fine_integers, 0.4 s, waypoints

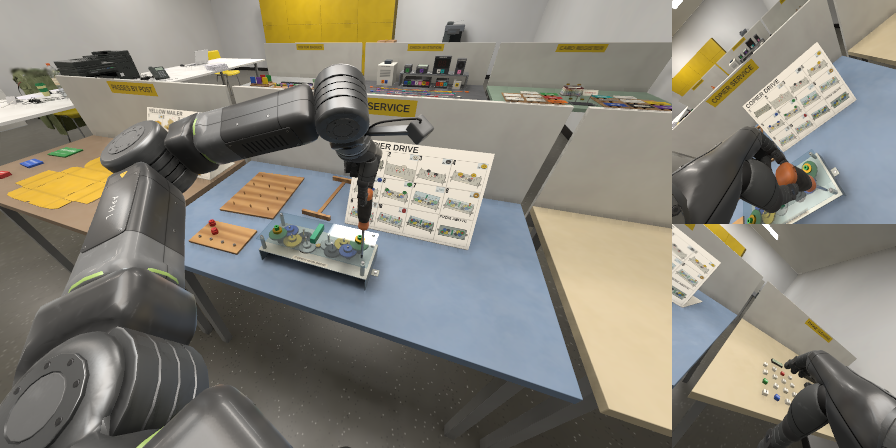R 406 -412 222, 42 2 -91, 91 4 42, 96, tips 15 -12 123, 21 106 124, 4 106 125, -13 107 122, -28 104 102. L 461 268 306, 0 0 -100, -96 -28 0, 12, tips 15 -26 125, 15 -61 125, 7 -45 62, -11 -43 56, -22 -42 51. Base. Head 37 38. Camera 81 51 589, 60 47 -64, 60 -80 -3
40556,-41187,22229,19354,20337,4488,9600,1502,-1208,12306,2110,10566,12423,396,10634,12532,-1254,10672,12162,-2816,10438,10221,46051,26788,30650,-25096,18851,2,1222,1544,-2550,12462,1548,-6052,12542,684,-4493,6228,-1060,-4298,5570,-2239,-4217,5081,0,0,0,6450,6621

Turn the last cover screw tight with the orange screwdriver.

40563,-41214,22212,19362,20345,4490,9600,1492,-1200,12307,2113,10562,12425,393,10631,12533,-1256,10666,12164,-2816,10434,10224,45926,26890,30772,-27051,16058,-13,0,1642,-3534,12269,1722,-5081,12232,679,-4502,6232,-1077,-4308,5542,-2198,-4224,5089,8,-3,-2,6445,6624
